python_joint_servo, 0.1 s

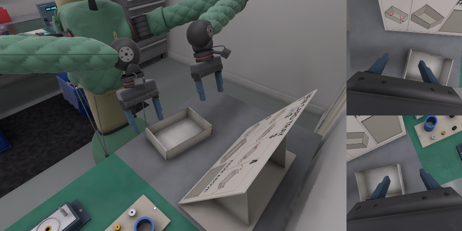R joints 121 43 -110 118 -94 75 -104, 735 -138 165, 42 -1 -91, -2 -100 0, 80. L joints 118 43 -106 117 86 -76 72, 747 131 164, 41 -1 -91, -2 -100 0, 80. Torso joints 461. Base. Camera 1145 -350 585, -60 46 -66, 61 79 -2
right.servo_j([2.118, 0.759, -1.919, 2.068, -1.634, 1.301, -1.822])
right.gripper.move(0.080)
left.servo_j([2.060, 0.755, -1.859, 2.036, 1.501, -1.322, 1.264])
left.gripper.move(0.080)
torso.move(0.461)
base.move(0.000, 0.000, 0.000)

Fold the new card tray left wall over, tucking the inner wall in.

right.servo_j([2.121, 0.760, -1.913, 2.050, -1.580, 1.322, -1.857])
left.servo_j([2.065, 0.756, -1.855, 2.021, 1.547, -1.339, 1.237])
torso.move(0.462)
